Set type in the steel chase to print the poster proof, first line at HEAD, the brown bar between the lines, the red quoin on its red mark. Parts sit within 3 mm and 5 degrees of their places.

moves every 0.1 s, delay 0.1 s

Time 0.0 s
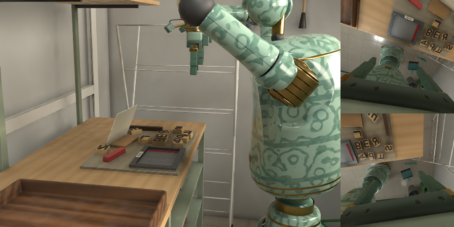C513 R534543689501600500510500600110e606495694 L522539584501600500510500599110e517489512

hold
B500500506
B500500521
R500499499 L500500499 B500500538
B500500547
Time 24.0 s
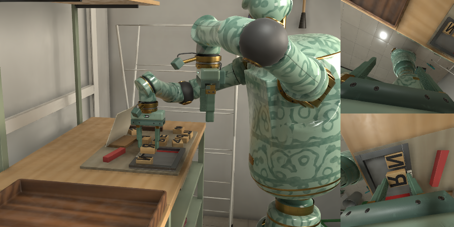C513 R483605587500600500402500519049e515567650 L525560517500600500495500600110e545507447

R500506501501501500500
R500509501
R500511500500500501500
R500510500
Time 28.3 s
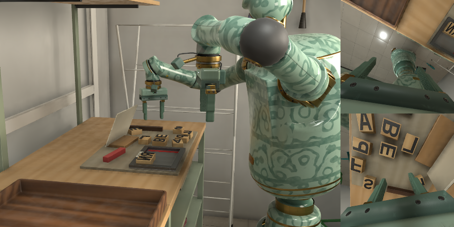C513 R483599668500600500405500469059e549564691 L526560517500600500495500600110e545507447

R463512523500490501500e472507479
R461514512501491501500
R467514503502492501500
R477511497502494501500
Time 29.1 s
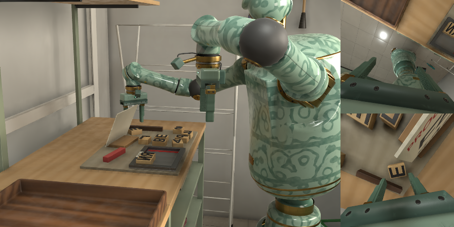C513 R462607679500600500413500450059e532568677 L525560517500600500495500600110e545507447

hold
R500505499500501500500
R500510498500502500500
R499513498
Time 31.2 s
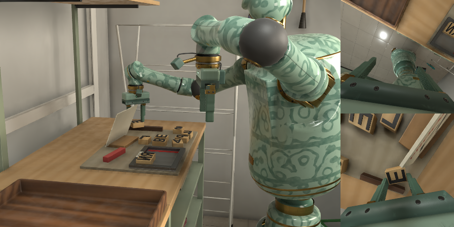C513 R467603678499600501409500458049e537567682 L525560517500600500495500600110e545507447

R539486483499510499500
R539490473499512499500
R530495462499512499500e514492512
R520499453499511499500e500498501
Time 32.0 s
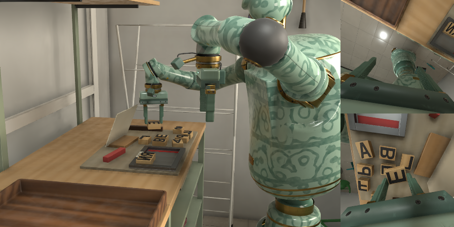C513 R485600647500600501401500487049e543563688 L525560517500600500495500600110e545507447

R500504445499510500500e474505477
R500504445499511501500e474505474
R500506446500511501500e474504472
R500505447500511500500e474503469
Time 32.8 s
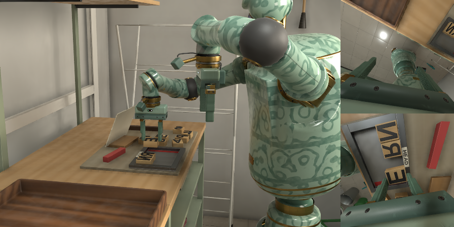C513 R485604603501600500401501517049e522566665 L525560517500600500495500600110e545507447

R500500491500502500500
hold
hold
hold
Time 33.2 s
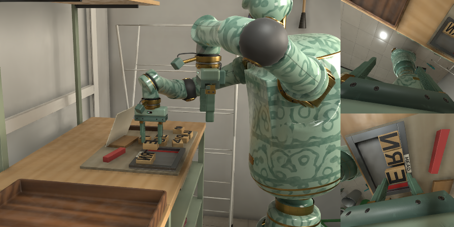C513 R485605600500600500402500520049e519566661 L525560517500600500495500600110e545507447

hold
R500504501
R500508501
R500511500
R500511500500500501500
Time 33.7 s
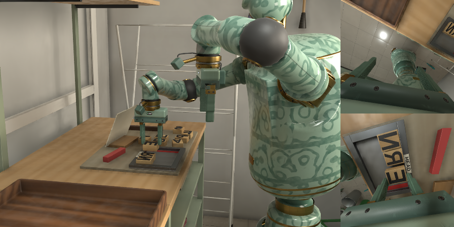C513 R485606600501600500402500520049e520567661 L525560517500600500495500600110e545507447

R500510500
R500508499
R499507498
R498505497
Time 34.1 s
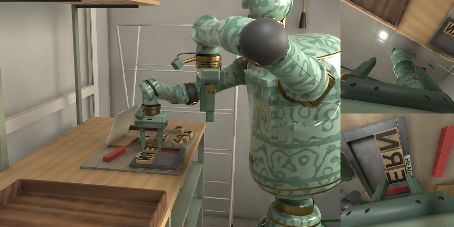C513 R485611600500600500402500520049e521571660 L525560517500600500495500600110e545507447

R498503498
hold
hold
R500500499500500500510
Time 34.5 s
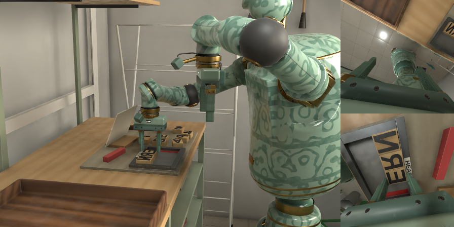C513 R484612599500600500402500520049e522572659 L525560517500600500495500600110e545507447

R500500499500500500507
hold
hold
R501498501
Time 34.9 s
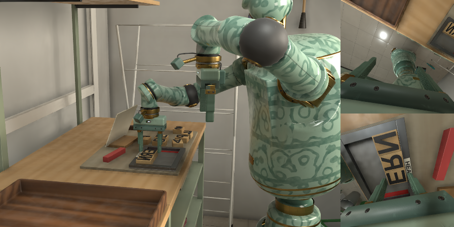C513 R484613599500600500402500520056e521572659 L525560517500600500495500600110e545507447

R501493501e499499500
R501488502500501500500
R507486511500506500500
R513486523500512500503
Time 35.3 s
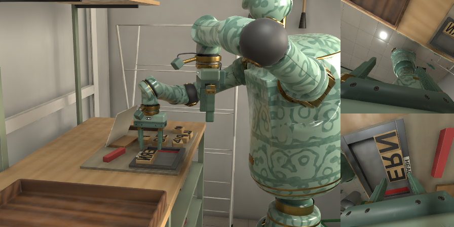C513 R485609601500600500403500523056e521569661 L525560517500600500495500600110e545507447

R518489531500518500500
R521492534500522500500
R521495534500525500500
R520497534499527499500e525490532
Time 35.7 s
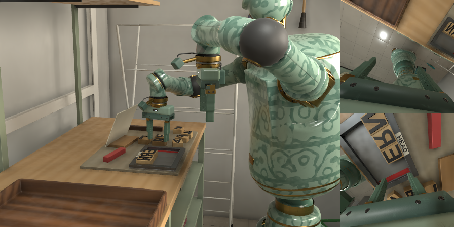C513 R492605613499600500412499547056e526565672 L525560517500600500495500600110e545507447

R520498533499527499500e527491530
R519498532500527500500e527488528
R519498532501528500500e527486526
R519498531500528499500
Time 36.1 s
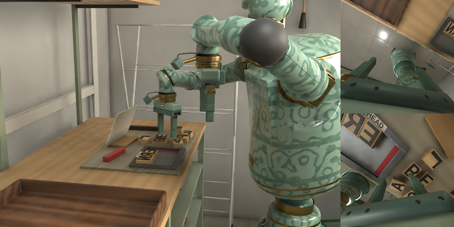C513 R499604627499600500437500578059e538560686 L525560517500600500495500600110e545507447

R518498531500527499500
R518499532500527500500
R519499532500527500500
R519500532500527500500
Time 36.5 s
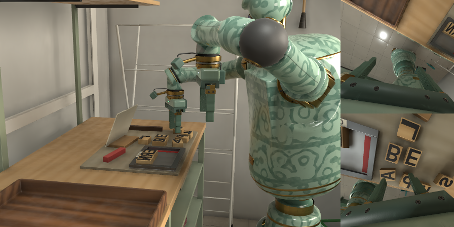C513 R507604640500600500474500596059e551553696 L525560517500600500495500600110e545507447

R519501534500526500500
R520501534500524500500
R520503533500521500500
R518505530500517500500
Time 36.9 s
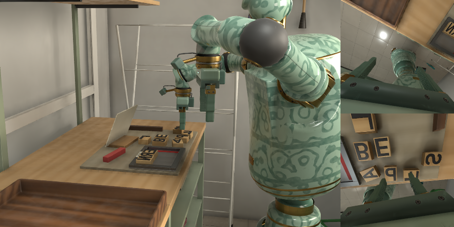C513 R515604655500600500511500599059e567542703 L525560517500600500495500600110e545507447

R512506522500511500500
R507506513500506500500
R504504505
R501501501501501500500
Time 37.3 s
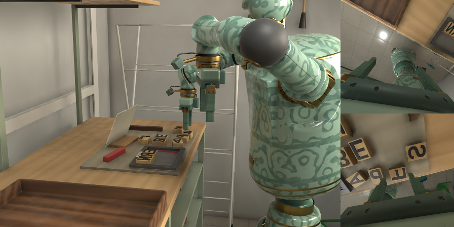C513 R520607663500600500525500597059e576533704 L525560517500600500495500600110e545507447

hold
hold
R500504501
R499510501
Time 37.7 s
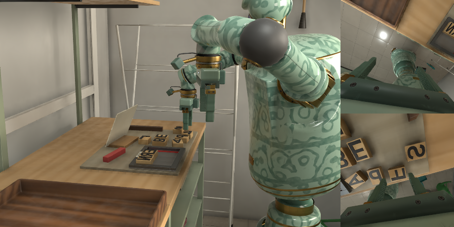C513 R520607663500600500526500597059e576533704 L525560517500600500495500600110e545507447

R499512501
R500511501
R500509501
R500507500
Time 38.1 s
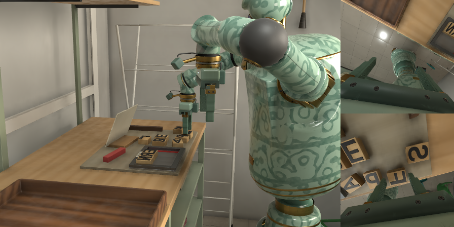C513 R519612663500600500526500597059e575535704 L525560517500600500495500600110e545507447

R500504500
R501501500500500500485
R501500500
hold
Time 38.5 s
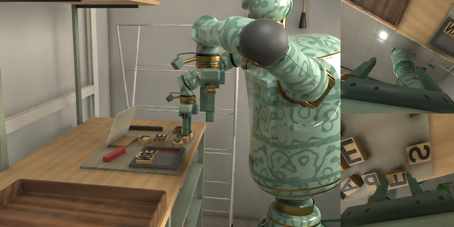C513 R519614663500600500526500597050e575536704 L525560517500600500495500600110e545507447

hold
R500499500500500500492
R500494500
R500487499
R498480496500498500500
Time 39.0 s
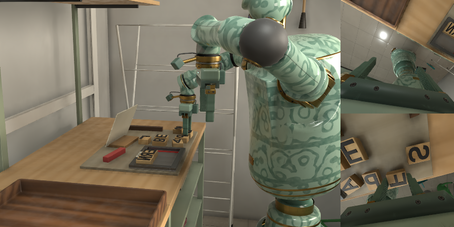C513 R519612663500600500526500597049e575535704 L525560517500600500495500600110e545507447

R495476490499494500500
R489481480499487499500
R483488471500480499500
R480493468500476500500
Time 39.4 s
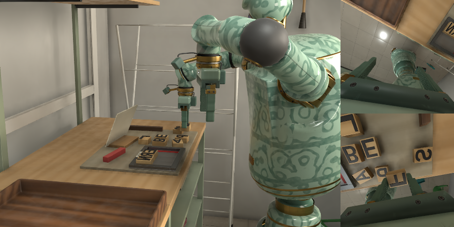C513 R516604657500600500512500599049e573537704 L526560517500600500495500600110e545507447

R480494468500474500500
R482496469500473500500
R482497470500471500500
R483498471500471500500
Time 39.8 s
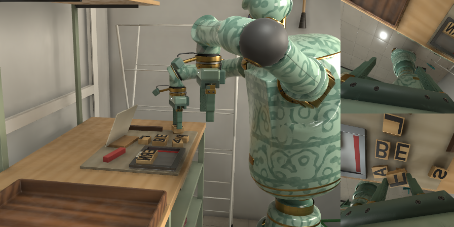C513 R508602644500600500473500596049e557549699 L525560517500600500495500600110e545507447

R484498471500471500500
R484498472500472501500
R483499471500471501500
R483499471500471500500
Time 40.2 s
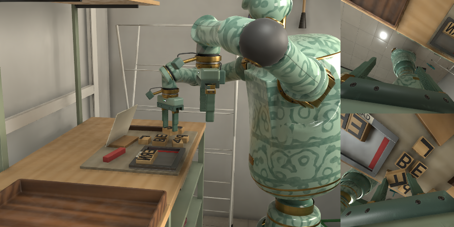C513 R500601630500600500431500573049e541558689 L525560517500600500495500600110e545507447

R482500470500472500500
R482500470500473500500
R482501469500474500500
R482502470499478501500
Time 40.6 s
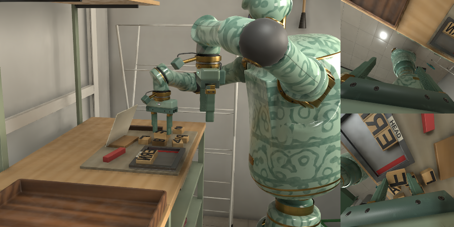C513 R493602619501600500410500544049e532562680 L525560517500600500495500600110e545507447

R484505472499482501500
R489506481500488501500
R494506489500493500500
R498504496500497500500
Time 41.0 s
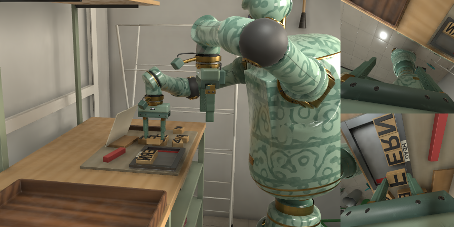C513 R487604608500600500402500521049e524566669 L525560517500600500495500600110e545507447

R500502499
hold
hold
R500503500
R499508500
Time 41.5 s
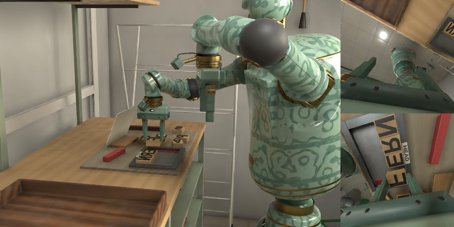C513 R486605608500600500402500520049e524567667 L525560517500600500495500600110e545507447

R499510500
R500510499e505512497
R500510499
R500509499
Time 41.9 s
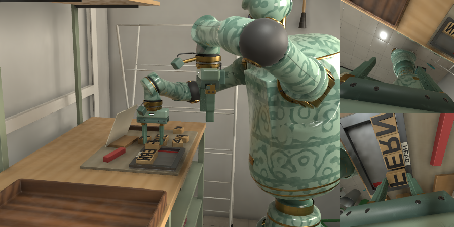C513 R486609608500600500402500520049e525570666 L525560517500600500495500600110e545507447

R499507499
R499505498
R498502498
R499501498
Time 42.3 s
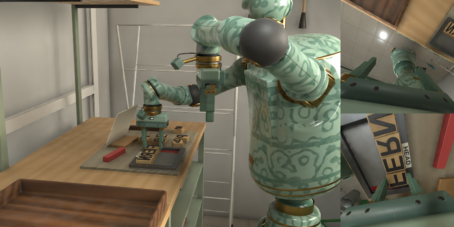C513 R486612607500600500402500520049e526573665 L525560517500600500495500600110e545507447

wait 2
R500499500
hold
R500499500500500500510
R500499500500500500507
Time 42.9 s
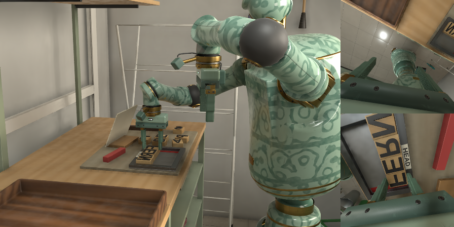C513 R485613607500600500402500520049e525573665 L525560517500600500495500600110e545507447

hold
R501500500
R501499500
R501494501
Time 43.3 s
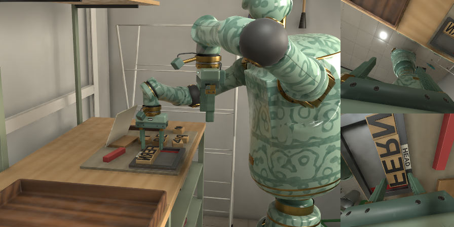C513 R485612607500600500402500520056e525573665 L525560517500600500495500600110e545507447

R500488503500502500500
R500487513500510501500
R500490526500519501500
R501494537500523500500
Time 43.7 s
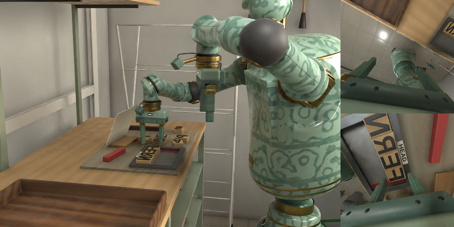C513 R485608612499600500406499534056e526569670 L525560517500600500495500600110e545507447

R502497544499524500486e521492529
R502498546499523500500e524494529
R502499547500523500477e524492527
R502499547500523500500
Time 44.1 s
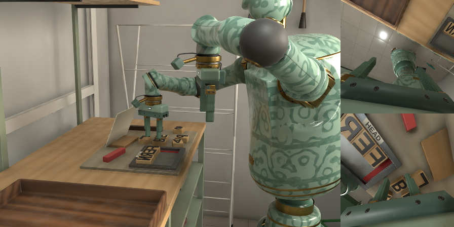C513 R485607629500600499420500560029e533566679 L525560517500600500495500600110e545507447

R502499547500523500500
R501499546500523500500
R500499547501523500500
R499499546501522500500
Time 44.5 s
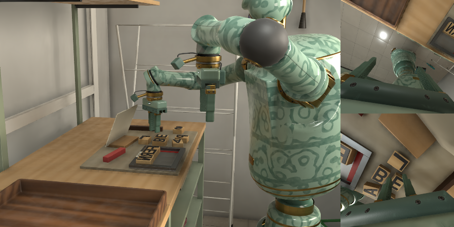C513 R485607649499600499445500584028e544561689 L525560517500600500495500600110e545507447

R497499545500522500500
R493499544500521500500
R490499544500521500500
R486498543500521500500
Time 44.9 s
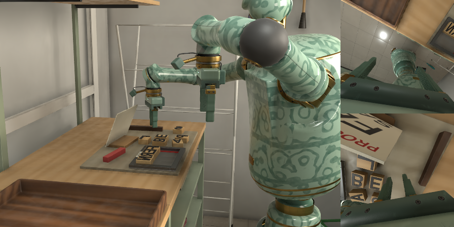C513 R483607668500600500475500597028e550556695 L526560517500600500495500600110e545507447

R483498542500522500500
R482499539501520500500
R483499535501518501500
R487499525501514501500
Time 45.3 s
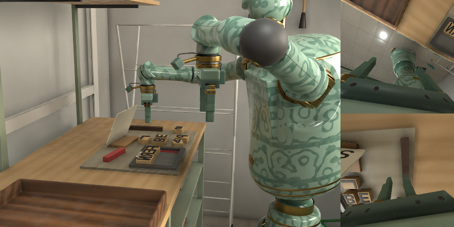C513 R475607687500600499508501600028e547555693 L525560517500600500495500600110e545507447

R492499515501509501500
R496499506
hold
R500500500500500500500
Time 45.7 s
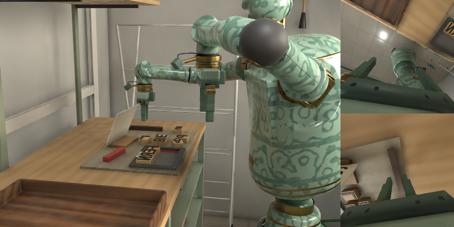C513 R473607691500600500517500599028e545555692 L525560517500600500495500600110e545507447

hold
hold
R501503499
R501507499
R501512499
